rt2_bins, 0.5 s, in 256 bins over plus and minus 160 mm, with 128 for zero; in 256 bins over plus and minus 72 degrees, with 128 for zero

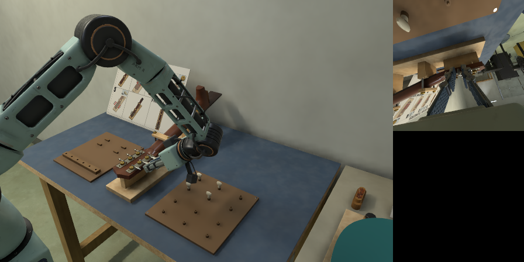R 490 56 86, -7 78 -62, -99 -10 -1, 19. Base. Camera -5 -602 672, 64 59 -50, 67 -74 -2

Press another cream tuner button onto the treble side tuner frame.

0 142 91 150 108 125 128 220 128 128 128
